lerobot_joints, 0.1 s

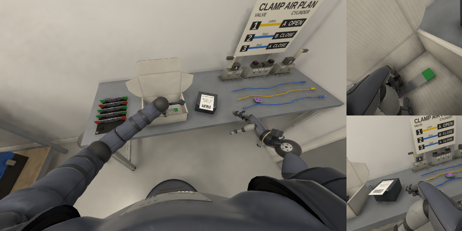R joints -33 24 34 120 82 -42 10, 402 -360 928, 46 68 -57, 88 -45 18, 96, tips 15 -12 123, 21 106 124, 4 106 125, -13 107 122, -28 104 102. L joints 42 9 -59 87 7 -83 60, 573 -7 849, 0 0 -100, -100 -5 0, 22, tips 17 -21 107, 17 -73 108, 7 -43 72, -10 -40 63, -21 -39 57. Torso joints 733. Camera 122 -9 1435, 58 -7 -81, -12 -99 0
{"right_j1.pos": -33.0, "right_j2.pos": 23.8, "right_j3.pos": 33.9, "right_j4.pos": 120.1, "right_j5.pos": 82.2, "right_j6.pos": -42.4, "right_j7.pos": 9.7, "right_grip.pos": 100, "right_thumb_x.pos": 14.9, "right_thumb_y.pos": -12.0, "right_thumb_z.pos": 123.1, "right_index_x.pos": 21.1, "right_index_y.pos": 105.6, "right_index_z.pos": 124.2, "right_middle_x.pos": 3.9, "right_middle_y.pos": 106.3, "right_middle_z.pos": 125.3, "right_ring_x.pos": -12.6, "right_ring_y.pos": 106.7, "right_ring_z.pos": 121.6, "right_little_x.pos": -28.1, "right_little_y.pos": 104.4, "right_little_z.pos": 102.2, "left_j1.pos": 41.6, "left_j2.pos": 8.6, "left_j3.pos": -58.6, "left_j4.pos": 86.8, "left_j5.pos": 7.4, "left_j6.pos": -83.3, "left_j7.pos": 60.1, "left_grip.pos": 23, "left_thumb_x.pos": 16.6, "left_thumb_y.pos": -20.8, "left_thumb_z.pos": 106.8, "left_index_x.pos": 16.6, "left_index_y.pos": -72.9, "left_index_z.pos": 107.8, "left_middle_x.pos": 6.6, "left_middle_y.pos": -43.4, "left_middle_z.pos": 72.2, "left_ring_x.pos": -10.2, "left_ring_y.pos": -40.2, "left_ring_z.pos": 63.5, "left_little_x.pos": -21.3, "left_little_y.pos": -39.2, "left_little_z.pos": 57.0, "t1.pos": 733.5}

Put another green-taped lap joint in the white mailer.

{"right_j1.pos": -33.0, "right_j2.pos": 23.8, "right_j3.pos": 33.9, "right_j4.pos": 120.1, "right_j5.pos": 82.2, "right_j6.pos": -42.4, "right_j7.pos": 9.6, "right_grip.pos": 100, "right_thumb_x.pos": 14.9, "right_thumb_y.pos": -12.0, "right_thumb_z.pos": 123.1, "right_index_x.pos": 21.1, "right_index_y.pos": 105.6, "right_index_z.pos": 124.3, "right_middle_x.pos": 3.9, "right_middle_y.pos": 106.3, "right_middle_z.pos": 125.3, "right_ring_x.pos": -12.6, "right_ring_y.pos": 106.7, "right_ring_z.pos": 121.6, "right_little_x.pos": -28.1, "right_little_y.pos": 104.3, "right_little_z.pos": 102.2, "left_j1.pos": 41.9, "left_j2.pos": 8.6, "left_j3.pos": -58.4, "left_j4.pos": 87.3, "left_j5.pos": 7.6, "left_j6.pos": -84.0, "left_j7.pos": 59.9, "left_grip.pos": 23, "left_thumb_x.pos": 16.5, "left_thumb_y.pos": -20.7, "left_thumb_z.pos": 106.7, "left_index_x.pos": 16.6, "left_index_y.pos": -72.6, "left_index_z.pos": 107.8, "left_middle_x.pos": 6.6, "left_middle_y.pos": -43.3, "left_middle_z.pos": 73.6, "left_ring_x.pos": -10.2, "left_ring_y.pos": -40.2, "left_ring_z.pos": 65.4, "left_little_x.pos": -21.4, "left_little_y.pos": -39.3, "left_little_z.pos": 59.0, "t1.pos": 733.5}
